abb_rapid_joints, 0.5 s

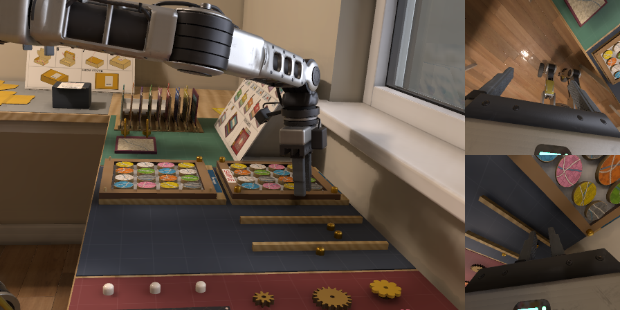R joints 83 50 -97 64 -97 76 -97, 542 -418 58, 5 -13 -99, 93 38 0, 24. L joints -25 126 38 128 -60 76 -127, 324 240 249, 0 0 -100, 0 -100 0, 110. Torso joints 365. Base. Camera -228 -1014 384, 67 69 -27, 73 -68 7
T_ROB_R: MoveAbsJ [82.8,50.2,-96.7,63.7,-96.9,76.0,-96.5], vmax, fine, tool0;
T_ROB_R: g_MoveTo 24.0;
T_ROB_L: MoveAbsJ [-25.1,125.9,37.6,128.0,-59.9,76.1,-126.5], vmax, fine, tool0;
T_ROB_L: g_MoveTo 110.0;
Set_torso [365.2];
Set_base [0.0,0.0,0.0];

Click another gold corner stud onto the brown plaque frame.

T_ROB_R: MoveAbsJ [79.0,53.1,-95.6,53.8,-95.8,68.7,-122.8], vmax, fine, tool0;
